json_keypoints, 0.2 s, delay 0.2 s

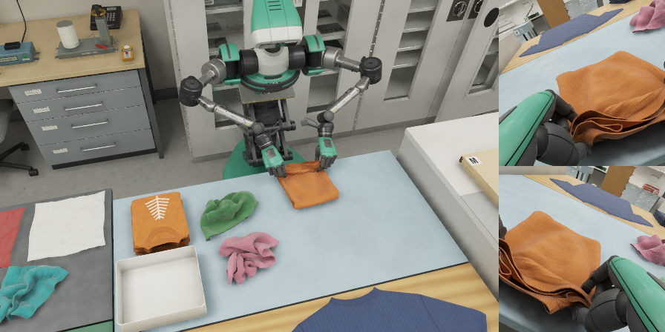R 636 -71 822, 12 31 -94, 99 7 15, 0, tips 16 39 122, 16 58 124, 7 43 73, -10 40 64, -21 39 58. L 631 82 820, 17 -28 -94, -98 -8 -16, 0, tips 16 -37 123, 16 -58 124, 7 -43 72, -10 -40 64, -21 -40 58. Base. Camera 1774 -432 2077, -69 13 -71, 19 98 -1
{"right": {"points": [620.8, -108.0, 935.5, 625.9, -71.5, 820.9, 645.6, -70.1, 824.0], "thumb": [16.0, 38.6, 122.3], "index": [16.0, 57.8, 123.9], "middle": [6.6, 43.3, 72.6], "ring": [-9.6, 40.0, 64.2], "little": [-21.1, 39.1, 58.1]}, "left": {"points": [609.5, 115.8, 933.2, 620.7, 81.5, 818.3, 640.3, 83.1, 821.5], "thumb": [15.7, -36.9, 122.9], "index": [15.9, -58.4, 124.0], "middle": [6.6, -43.3, 72.1], "ring": [-9.6, -40.0, 64.4], "little": [-21.1, -39.5, 58.0]}, "base": [0.0, 0.0, 0.000]}

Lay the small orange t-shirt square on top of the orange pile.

{"right": {"points": [624.4, -107.9, 935.8, 629.5, -71.4, 821.2, 649.2, -69.9, 824.3], "thumb": [17.5, 54.1, 116.4], "index": [18.7, 42.1, 117.5], "middle": [6.6, 43.5, 67.9], "ring": [-9.5, 39.9, 60.3], "little": [-19.9, 40.1, 54.3]}, "left": {"points": [612.7, 116.5, 932.7, 623.7, 82.2, 817.8, 643.4, 83.8, 821.0], "thumb": [17.1, -52.7, 116.7], "index": [18.5, -42.9, 117.5], "middle": [6.6, -43.3, 68.2], "ring": [-9.5, -39.9, 59.6], "little": [-20.8, -39.5, 54.5]}, "base": [0.1, 0.0, 0.000]}
